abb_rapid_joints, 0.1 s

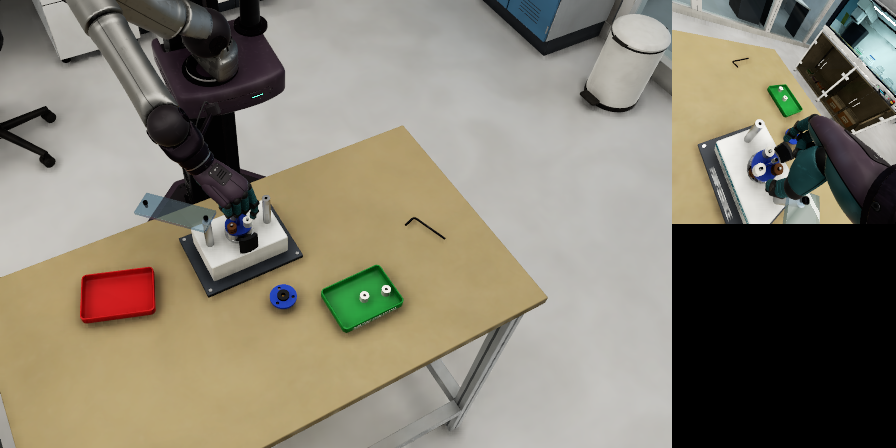R joints 77 47 74 102 -20 41 -43, 512 -96 157, -5 5 -100, 79 62 0, 43, tips 15 7 125, 15 87 126, 6 43 74, -10 40 66, -21 39 60. Torso joints 671. Base. Camera 1347 -325 1255, -52 29 -80, 43 90 5
MoveAbsJ [77.1,47.3,73.8,102.1,-19.6,41.2,-43.0], vmax, fine, tool0;
g_MoveTo 43.4;
Set_thumb [14.9,6.7,124.6];
Set_index [15.0,86.9,125.6];
Set_middle [6.3,43.3,74.5];
Set_ring [-10.1,40.1,66.5];
Set_little [-21.3,39.3,59.8];
Set_torso [671.5];
Set_base [0.0,0.0,0.0];

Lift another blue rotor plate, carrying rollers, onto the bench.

MoveAbsJ [75.0,50.3,69.7,103.9,-21.9,36.5,-43.8], vmax, fine, tool0;
g_MoveTo 43.2;
Set_thumb [14.7,7.2,124.6];
Set_index [15.0,87.1,125.6];
Set_ring [-10.1,40.2,66.5];
Set_little [-20.6,39.3,59.4];
Set_base [0.0,0.1,0.0];
